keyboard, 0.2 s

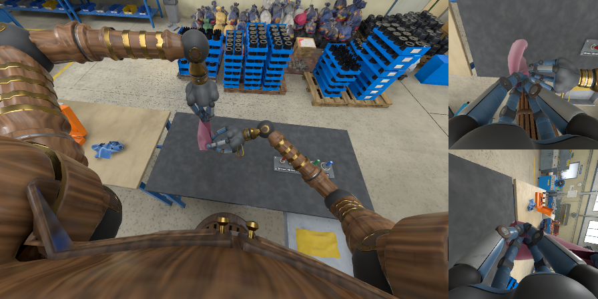R -67 661 412, -91 42 -4, -30 -57 77, 1, tips 0 -8 180, 10 0 184, -1 13 181, -11 3 181. L -83 505 469, 0 100 0, 76 0 65, 0, tips 0 6 182, 13 1 184, 0 -11 184, -12 -4 181. Base. Camera 1743, 0 86 50, 100 0 0

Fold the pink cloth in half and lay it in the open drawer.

R> d3 e1 l1 x1 L> f1 q3
